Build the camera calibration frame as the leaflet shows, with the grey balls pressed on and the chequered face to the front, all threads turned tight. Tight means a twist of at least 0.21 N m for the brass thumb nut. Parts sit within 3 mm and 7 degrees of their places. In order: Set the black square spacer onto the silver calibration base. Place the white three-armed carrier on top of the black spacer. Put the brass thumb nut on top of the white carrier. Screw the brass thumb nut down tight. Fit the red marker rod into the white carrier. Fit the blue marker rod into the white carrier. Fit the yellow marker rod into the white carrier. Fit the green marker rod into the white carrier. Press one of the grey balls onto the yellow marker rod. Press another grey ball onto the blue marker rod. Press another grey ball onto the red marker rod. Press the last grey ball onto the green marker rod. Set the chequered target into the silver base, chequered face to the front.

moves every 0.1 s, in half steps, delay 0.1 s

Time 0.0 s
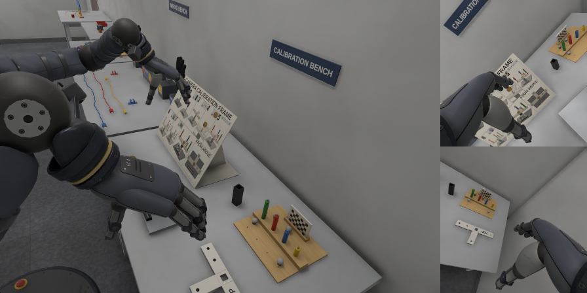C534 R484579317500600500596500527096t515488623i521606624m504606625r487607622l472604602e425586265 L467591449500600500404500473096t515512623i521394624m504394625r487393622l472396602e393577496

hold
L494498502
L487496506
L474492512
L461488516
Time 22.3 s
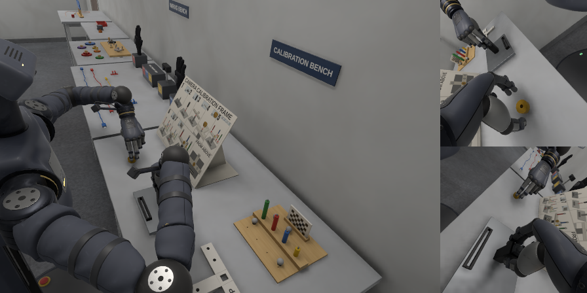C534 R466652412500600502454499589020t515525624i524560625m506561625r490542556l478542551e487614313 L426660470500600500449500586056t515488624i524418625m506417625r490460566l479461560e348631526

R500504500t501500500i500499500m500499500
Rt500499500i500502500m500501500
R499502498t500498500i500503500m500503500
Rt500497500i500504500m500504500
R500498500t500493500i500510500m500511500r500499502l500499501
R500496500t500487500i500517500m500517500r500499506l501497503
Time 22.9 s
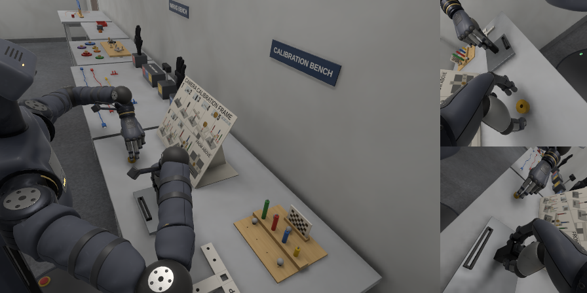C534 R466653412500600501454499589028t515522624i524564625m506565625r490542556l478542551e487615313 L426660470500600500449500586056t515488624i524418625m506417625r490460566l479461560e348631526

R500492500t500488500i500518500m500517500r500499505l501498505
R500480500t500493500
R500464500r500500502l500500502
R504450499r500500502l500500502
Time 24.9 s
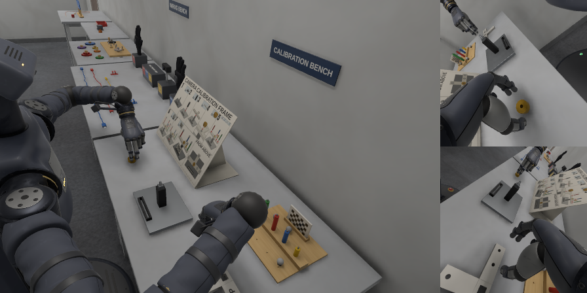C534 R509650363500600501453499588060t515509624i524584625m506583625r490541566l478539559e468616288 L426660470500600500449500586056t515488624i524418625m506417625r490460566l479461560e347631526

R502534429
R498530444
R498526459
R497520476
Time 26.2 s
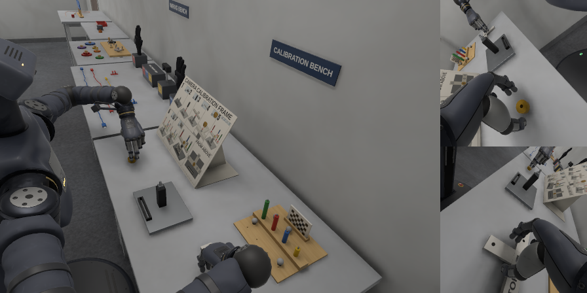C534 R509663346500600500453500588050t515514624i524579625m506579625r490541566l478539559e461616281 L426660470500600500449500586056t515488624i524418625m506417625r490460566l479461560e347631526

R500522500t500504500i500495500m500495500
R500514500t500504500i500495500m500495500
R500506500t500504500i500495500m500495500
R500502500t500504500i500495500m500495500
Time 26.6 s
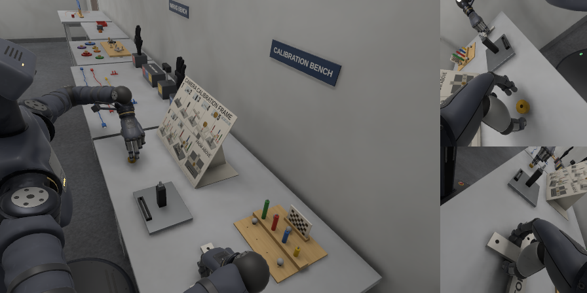C534 R509667346500600500453500588040t515518624i524573625m506573625r490541566l478539559e461616281 L426659470500600500449500586056t515488624i524418625m506417625r490460566l479461560e347631526

Rt500504500i500495500m500495500
Rt500504500i500495500m500495500
Rt500504500i500494500m500495500
Rt500508499i499496499m500496499
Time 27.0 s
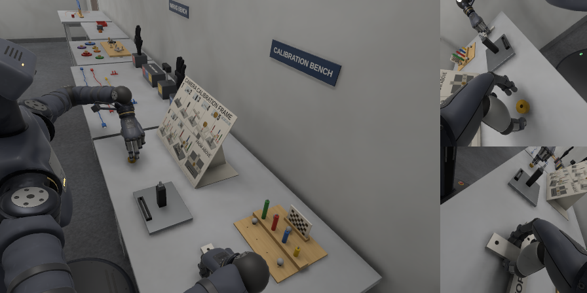C534 R509667346500600500453500588032t515521625i524568626m506568626r490541566l478539559e461616281 L426659470500600500449500586056t515488624i524418625m506417625r490460566l479461560e347631526

Rt502525493i498489496m500489495r500500498l501500498
Rt504540484i497482493m499482491r500500497
Rt505543480i497479492m499480490l501501497
Rt505544480i497478492m499479490r500500497
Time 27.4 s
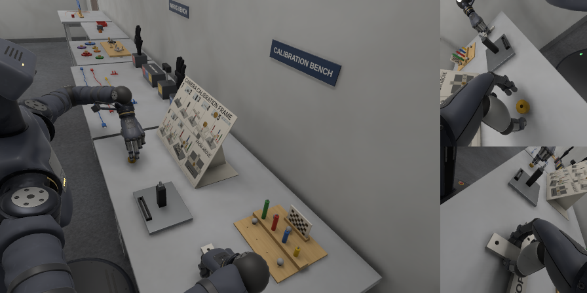C534 R509667346500600500453500588028t515524624i524566625m506567625r490541563l479539557e461616281 L426660470500600500449500586056t515488624i524418625m506417625r490460566l479461560e347631526

Rt505543481r500500497l501500498
Rm498478490r500500497l500500498
Rr500500497l500500498
R500494500
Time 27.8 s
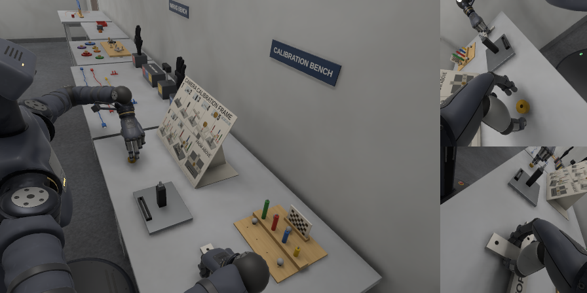C534 R509667346500600500453500588028t515524624i524566625m507567625r490541560l479540554e461616281 L426659470500600500449500586056t515488624i524418625m506417625r490460566l479461560e347631526

R500490500r500501497l500501498
R499484502500504500500
R499480502500512500500
R495476506499520498500r499501499l500501499
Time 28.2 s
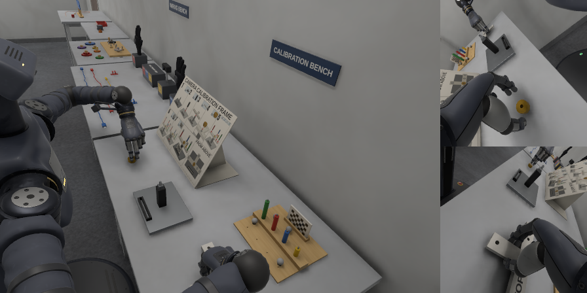C534 R509664347500600500456500590028t515524624i524566625m506567625r490541557l479541552e460616281 L426660470500600500449500586056t515488624i524418625m506417625r490460566l479461560e347631526

R495474510499526498500
R491472517500532500500
R488472522500538500500
R487472525500538500500
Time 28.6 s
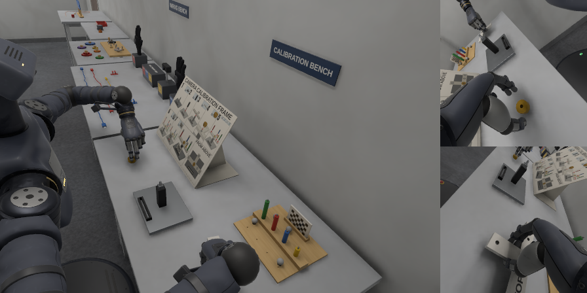C534 R507658350500600500478500598028t515524624i524566625m506567625r490542557l478542552e456614278 L426660470500600500449500586056t515488624i524418625m506417625r490460566l479461560e347631526

R485474527502538499500
R485476527502540499500e482500489
R485476527500540500500e486502489
R486478529500540500500e489502493
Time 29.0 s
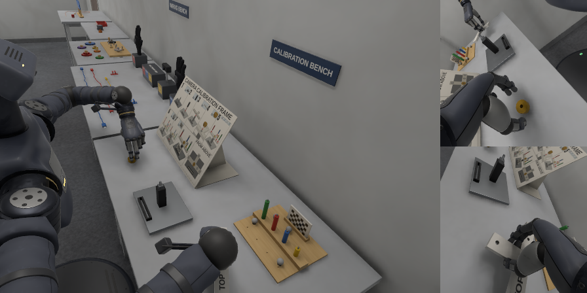C534 R504653356500600500507500600028t515524624i524566625m506567625r490542557l478542552e451614275 L426660470500600500449500586056t515488624i524418625m506417625r490460566l479461560e348631527

R486480529500540500500
R484480530500538500500
R484480530502538499500
R484482532502540499500
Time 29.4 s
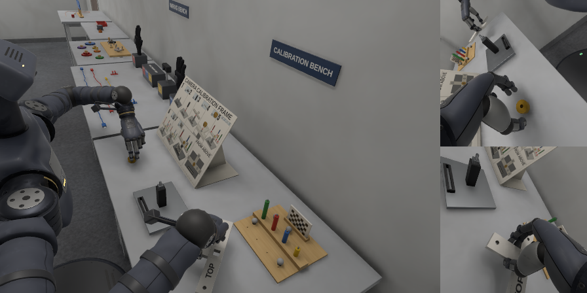C534 R501649362500600500535500594028t515524624i524566625m506567625r490542557l478542552e450613275 L426659470500600500449500586056t515488624i524418625m506417625r490460566l479461560e348631527

R484482532500540500500
R482482532500538500500
R482482532500540500500
R484484530501540502500
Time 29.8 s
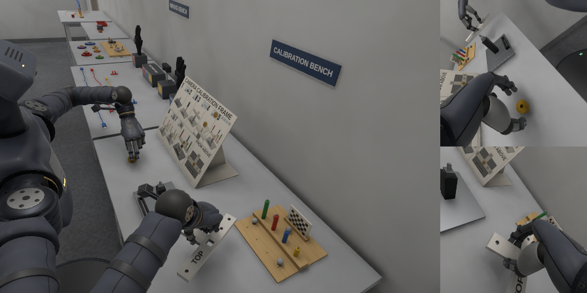C534 R498646369501600500561500580028t515524624i524566625m506567625r490542557l478542552e454614277 L426660470500600500449500586056t515488624i524418625m506417625r490460566l479461560e348631527

R484482532501540502500
R484484532500540500500
R482484532500540500500e552498541
R482486532500538500500e556494548
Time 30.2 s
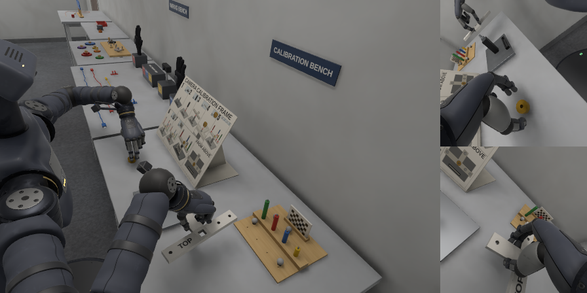C534 R494642376500600500581500559028t515524624i524566625m506567625r490542557l478542552e464614283 L426659470500600500449500586056t515488624i524418625m506417625r490460566l479461560e348631526

R482486532500538500500e559492558
R482486532498540501500e565490564
R485484534498540501500e566488574
R485486534500540500500e559482579
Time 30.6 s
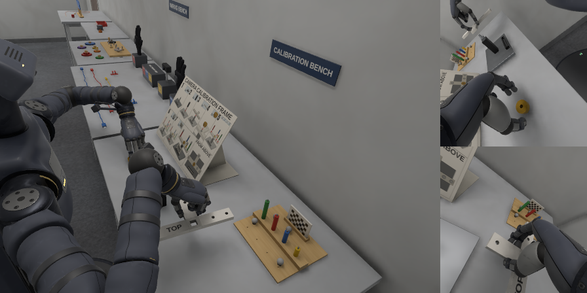C534 R491639383500600500594500533028t515524624i524566625m506567625r490542557l478542552e477612297 L426659470500600500449500586056t515488624i524418625m506417625r490460566l479461560e348631526

R483488534500540500500e554478584
R482488532500540500500e545468582
R482488532501538502500e534452578
R482488532500538500500e523438577
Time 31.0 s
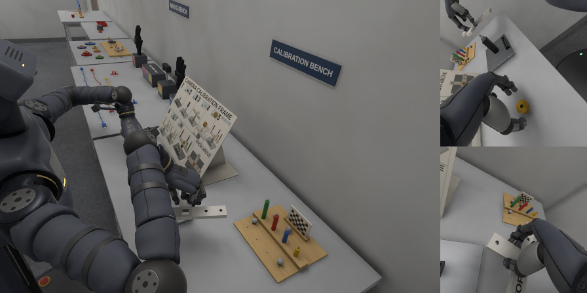C534 R487637390500600500600500504028t515524624i524566625m506567625r490542557l478542552e487605313 L426660470500600500449500586056t515488624i524418625m506417625r490460566l479461560e348631526

R483488534500540500500e517436578
R483488534498540501500e510434574
R483488534498540501500e501428573
R482490532500538500500e493430569
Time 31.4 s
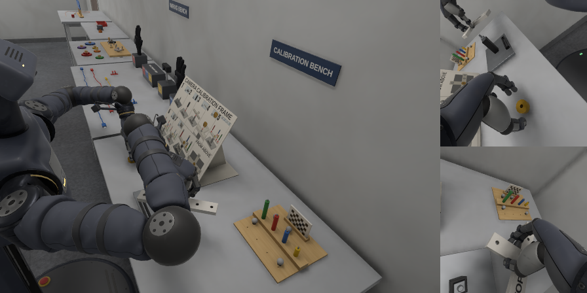C534 R484635397500600499597500475028t515524624i524566625m506567625r490542557l478542552e489591329 L426660470500600500449500586056t515488624i524418625m506417625r490460566l479461560e348631527

R481492533500538500500e488434566
R481492535501538502500e481436564
R483494534501540502500e475436562
R483494534500540500500e470438561
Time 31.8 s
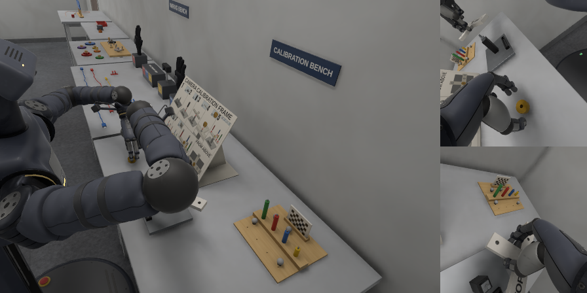C534 R480633404500600500586500449028t515524624i524566625m506567625r490542557l478542552e485577343 L426660470500600500449500586056t515488624i524418625m506417625r490460566l479461560e348631526

R481496535500538500500e464442563
R481498535500538500500e462444561
R482502532500538500500e459450558
R486506529500534500500e462460553
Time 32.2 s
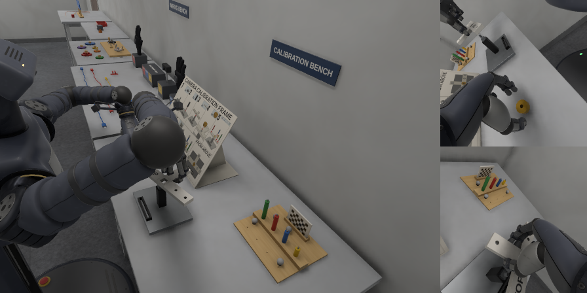C534 R476633412500600500568500426028t515524624i524566625m506567625r490542557l478542552e477565357 L426659470500600500449500586056t515488624i524418625m506417625r490460566l479461560e348631526

R488510522500530500500e468472545
R492512515500524500500e479482533
R496514507500520500500e486490523
R499512504502514501500e488492514
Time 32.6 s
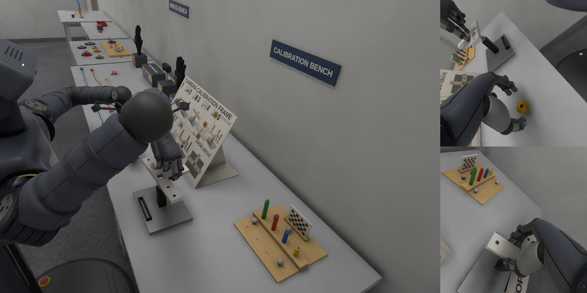C534 R475636415500600499552499415028t515524624i524566625m506567625r490542557l478542552e472560365 L426659470500600500449500586056t515488624i524418625m506417625r490460566l479461560e348631526

R499506502502508501500e488492508
hold
R499500498
hold
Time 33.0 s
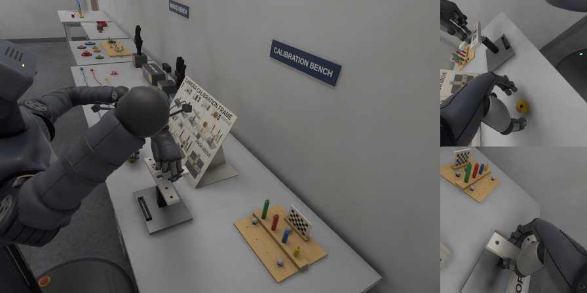C534 R474637416500600500549500413028t515524624i524566625m506567625r490542557l478542552e470559365 L426660470500600500449500586056t515488624i524418625m506417625r490460566l479461560e348631527

hold
R499502498497502503500
R499506498495502506500
R500510500
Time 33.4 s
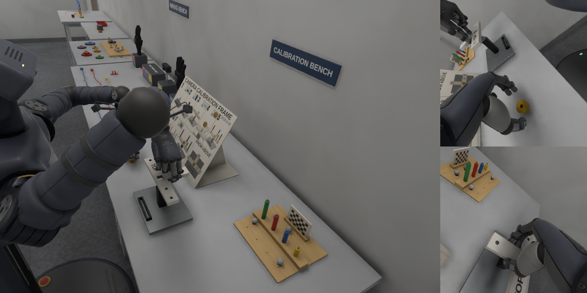C534 R474638415498600499548500412028t515524624i524566625m506567625r490542557l478542552e471560366 L426659470500600500449500586056t515488624i524418625m506417625r490460566l479461560e348631527

R502514499
R499516498
R499518498
R500518500
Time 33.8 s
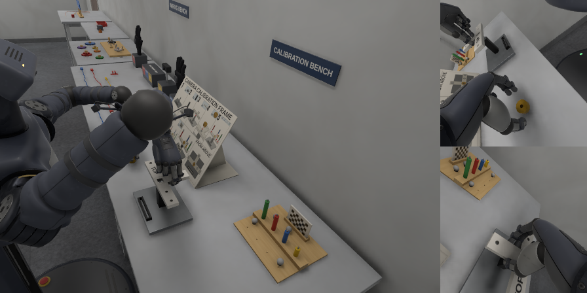C534 R474641415498600499548500412028t515524624i524566625m506567625r490542557l478542552e472562367 L426659470500600500449500586056t515488624i524418625m506417625r490460566l479461560e348631527

R500518500
R500514500
R500510500
R498504501500494500500
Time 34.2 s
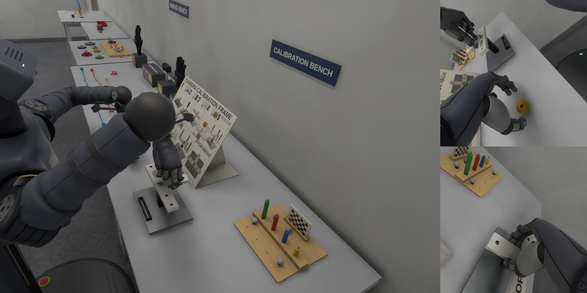C534 R475644415498600498548500412028t515524624i524566625m506567625r490542557l478542552e473563368 L426660470500600500449500586056t515488624i524418625m506417625r490460566l479461560e348631527

R499500502500490500500
hold
R498500501500498500500
hold
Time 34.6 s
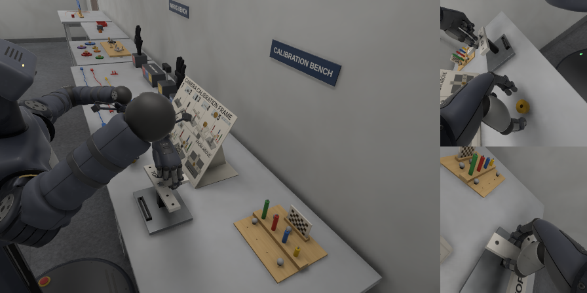C534 R474645416498600498552500415028t515524624i524566625m506567625r490542557l478542552e473563368 L426660470500600500449500586056t515488624i524418625m506417625r490460566l479461560e348631527

hold
L500510500t500493500i500505500m500505500
L500520500
L500528500i500505500
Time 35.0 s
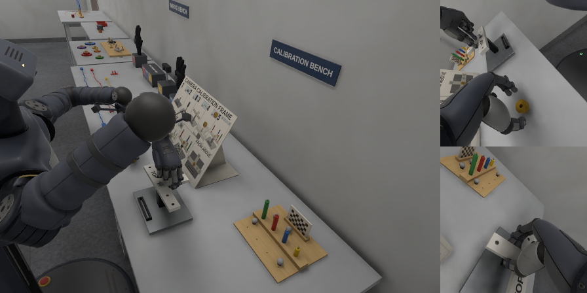C534 R474645416498600498552500415028t515524624i524566625m506567625r490542557l478542552e473563368 L426662470500600500449500586048t515484624i524421625m506421625r490460566l479461560e347632526

L500528500t500496500i500505500m500504500
L500520500i500505500m500504500
L498514501t500497500i500505500m500504500
Lt500497500i500505500m501504500
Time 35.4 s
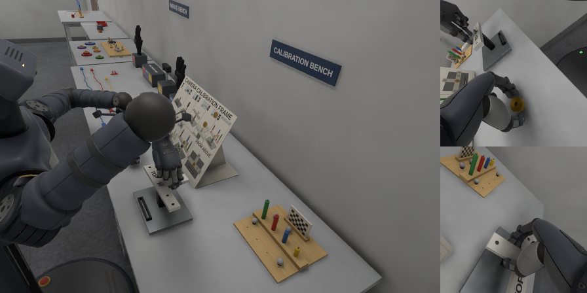C534 R474645416498600498552500415028t515524624i524566625m506567625r490542557l478542552e473563368 L426666470500600500449500586039t515480624i524427625m506426625r490460566l479461560e346633526

L500502500t500497500i500505500m501504500
Lt500497500i500505500m500504500
Lt499496500i500505500m500504500
Li500506500m500504500
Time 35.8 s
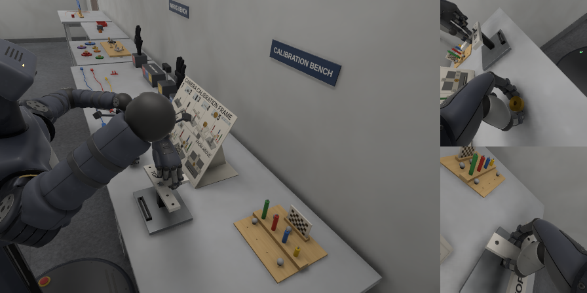C534 R474645416498600498552500415028t515524624i524566625m506567625r490542557l478542552e473563368 L426667470500600500449500586029t515476624i524433626m506431625r490460566l479461560e346633526

Lt500499500i500501500m500504500
Lt500501500m500504500
Lm500504500
Lm500505500
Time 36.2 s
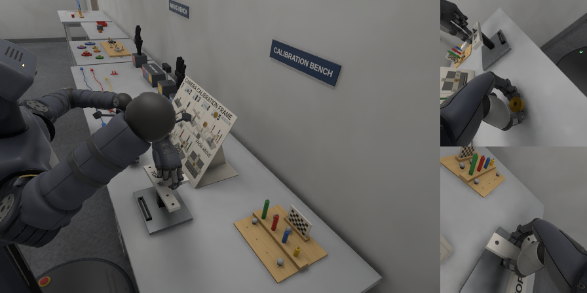C534 R474645416498600498552500415028t515524624i524566625m506567625r490542557l478542552e473563368 L426667470500600500449500586028t515477624i524434626m506435625r490460566l479461560e346633526

Lt501495499i500503499m500500499
Lt501489498i499505499m500501499r500500498l500500498
Lt501490498r500500497l501500497
Lt501491498i499505499m500503499r500500497
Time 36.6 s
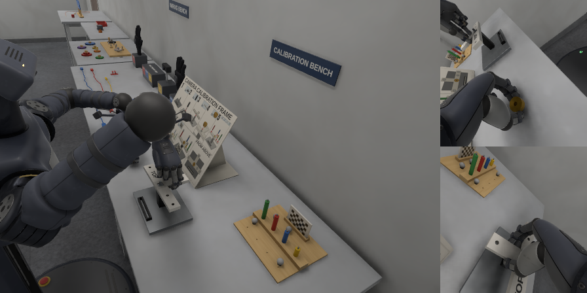C534 R474645416498600498552500415028t515524624i524566625m506567625r490542557l478542552e473563368 L426667470500600500449500586025t515475624i523435626m507435625r490460564l479461558e346633526

Rt505543480i497479493r500501499l500500499 Lt501490498i499507498m500504498r500500497l501499497
Lr500500497
Lt500490498m499505499r500500497l500500498
Lm499504499r500500497l500500498
